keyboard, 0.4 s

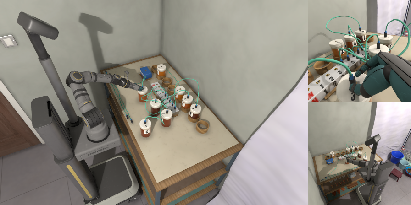R -94 1035 1130, 52 64 57, 71 4 -70, 10, tips 11 23 104, 14 54 105, 6 38 53. Base. Camera 1187, 0 73 68, 100 0 0

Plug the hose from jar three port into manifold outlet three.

> a18 r36 s15 z4 thumb 1 0 0 middle 0 0 6
